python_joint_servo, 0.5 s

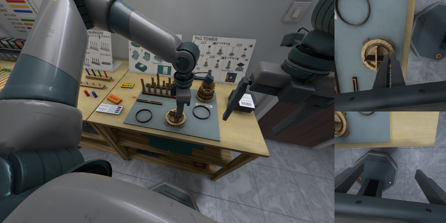R joints 108 35 -75 130 -62 99 -81, 399 -130 244, 0 0 -100, 0 -100 0, 128. L joints 118 29 -114 126 105 -68 21, 461 101 114, 0 -1 -100, -93 -36 0, 4. Torso joints 599. Base. Camera 127 29 521, 60 24 -76, 37 -93 0
right.servo_j([1.889, 0.614, -1.315, 2.268, -1.085, 1.727, -1.415])
right.gripper.move(0.128)
left.servo_j([2.063, 0.505, -1.982, 2.203, 1.832, -1.195, 0.363])
left.gripper.move(0.004)
torso.move(0.599)
base.move(0.000, 0.000, 0.000)

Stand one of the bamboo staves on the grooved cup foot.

left.servo_j([2.057, 0.520, -1.985, 2.197, 1.836, -1.198, 0.341])
left.gripper.move(0.000)
